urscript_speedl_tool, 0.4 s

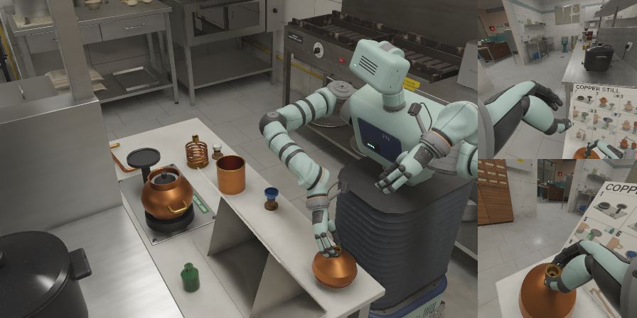R 232 821 819, 50 82 -29, -51 0 -86, 20, tips 13 22 104, 18 54 105, 3 55 105. L 295 547 750, -58 76 28, 43 0 90, 27, tips 12 -20 104, 17 -59 105, 3 -60 105. Base. Camera 927, -2 54 84, 100 3 0

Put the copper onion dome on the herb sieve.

speedl(in_tool([0.020, 0.000, -0.116, -0.05, -0.01, 0.09]), a=5) # right
rq_move(239) # right
set_thumb([0.000, 0.005, 0.000]) # right
set_index([0.001, -0.004, 0.000]) # right
set_middle([0.000, -0.007, 0.001]) # right
speedl(in_tool([0.000, 0.000, 0.000, 0.00, 0.00, 0.00]), a=5) # left
rq_move(169) # left
set_thumb([0.000, 0.000, 0.000]) # left
set_index([0.000, 0.000, 0.000]) # left
set_middle([0.000, 0.000, 0.000]) # left
set_base([0.000, 0.000, 0.000])
